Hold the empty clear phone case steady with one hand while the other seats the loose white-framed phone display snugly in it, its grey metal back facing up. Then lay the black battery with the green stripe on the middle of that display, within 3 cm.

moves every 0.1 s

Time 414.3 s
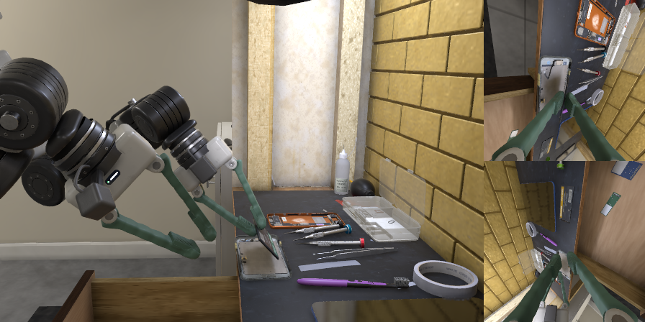C513 R487557376563570532433571478013e383570336 L507573425564576491576436505002e400561472

L503509500
L503508500
L502506501
L501503500
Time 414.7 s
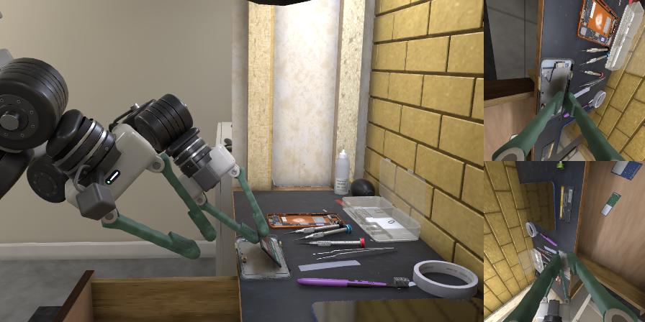C513 R487557376563570532433571478013e383570336 L509576425564576491576436505002e401560476

hold
L500500500
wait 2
L500500500500500500540
L500500500500500500540
L500500500500500500540
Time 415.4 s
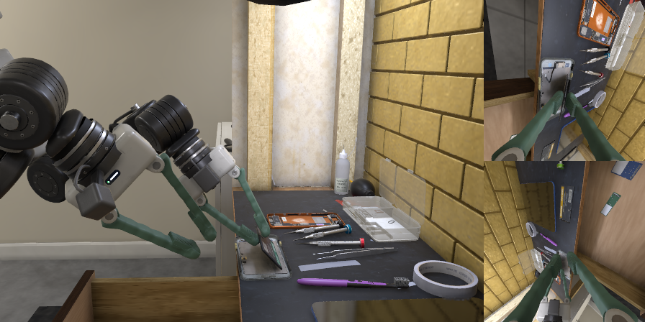C513 R487557376563570532433571478013e383570336 L509576425564576491576436505013e401560476

L500500500500500500540
L500500500500500500528
hold
hold
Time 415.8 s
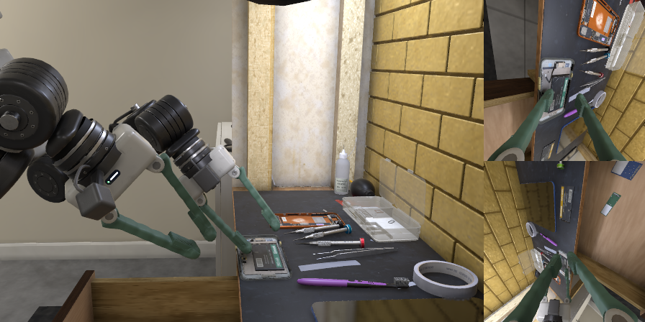C513 R487557376563570532433571478013e383570336 L509576425564576491576436505047e401560476

hold
L499500500
L497500500
L495500499
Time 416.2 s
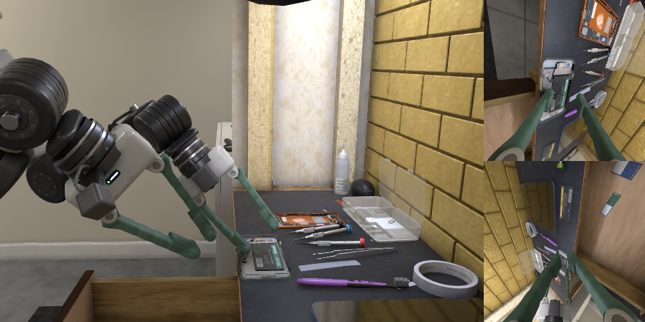C513 R487557376563570532433571478013e383570336 L508576425564576491576436505047e401560476

L494500499
L493499499
L490498500
L486491499
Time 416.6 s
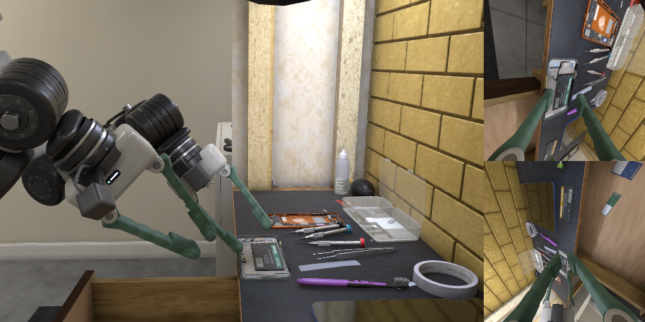C513 R487558376563570532433571478013e383570336 L504575425564576491576436505047e398562475

L483481498
L479472499500502500500
L475468502501504500500
L472467504501504500500
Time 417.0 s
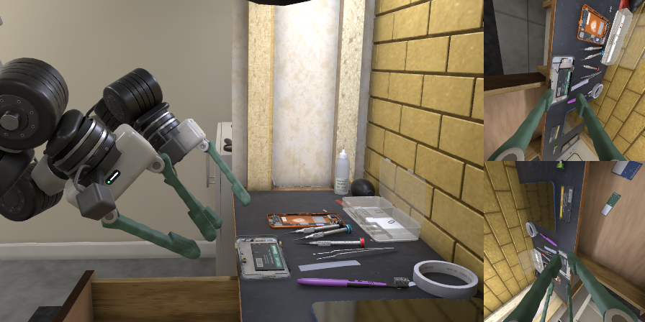C513 R487557376563570532433571478013e383570336 L494563425564576488576435502047e391566460

L471468505501505500500
L475475505501505500500e484497459
L483483503501503500500e491499484
L491490502e497500498
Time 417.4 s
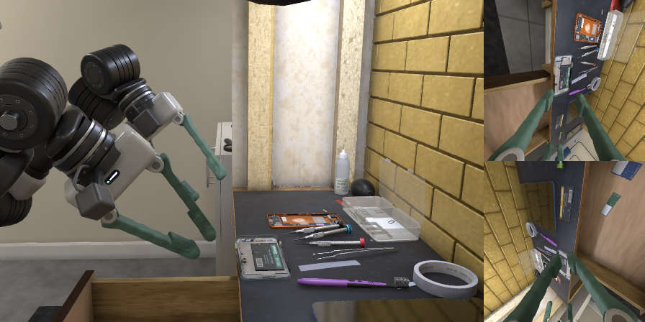C513 R487557376563570532433571478013e383570336 L485553427564576485576435497047e383565442

Le500500501
L500499500500500501500e501500501
L500500500
hold
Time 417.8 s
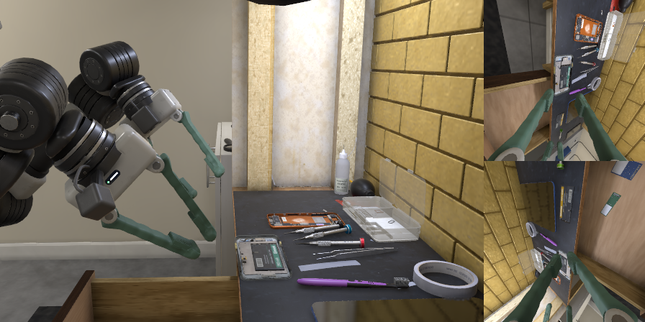C513 R487557376563570532433571478013e383570336 L484553427563576485577436497047e383565442

hold
L506502500504506496540e500503510
L513504499509513493540e500506518
L520506500514519489540e500505520
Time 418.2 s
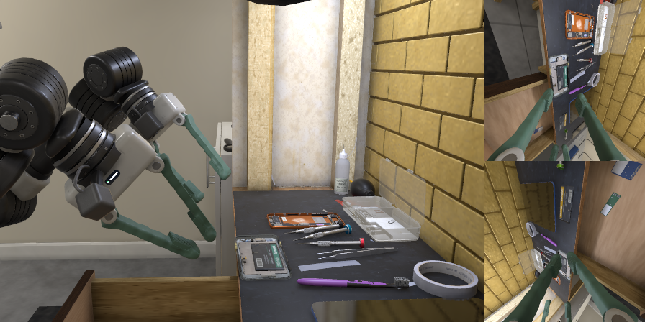C513 R487558376563570532433571478013e383570336 L488554426566573483571432481055e383566446

L525507499517524486540
L527508499519526485535
L527508499520527485500
L527508499520527484500
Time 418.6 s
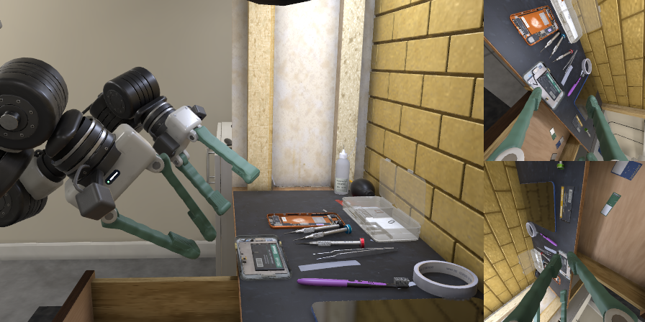C513 R487557376563570532433571478013e383570336 L498557426573565477544430444096e385567454

L526508498519527484500
L525509500519528485500
L523508499518529485500
L520508498517529486500
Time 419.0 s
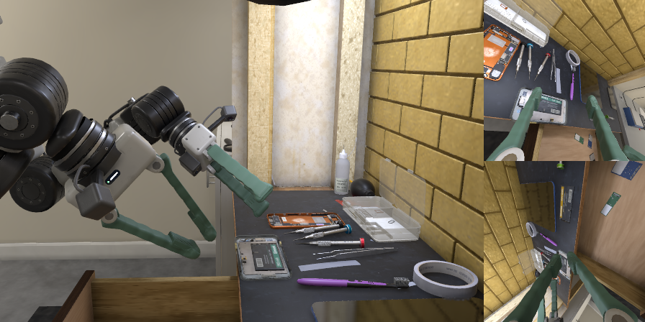C513 R487557376563570532433571478013e383570336 L510561425574555462494449414096e392565473

L517508499516529486500
L513507500515531487500
L508507500514532488500e526478530
L503507500513533490500e528474526
